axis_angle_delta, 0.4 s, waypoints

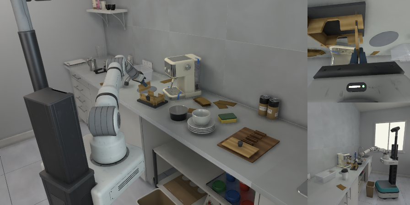R 826 374 118, 62 -13 -77, 21 98 0, 4. Base. Camera -544 -682 758, 74 53 -41, 56 -83 -6

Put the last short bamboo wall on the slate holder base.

position: 0.4 0.0 -1.7; rotation: 0.11 0.99 -0.01 0.8; gripper: 0.0
base: 0.0 0.0 0.0
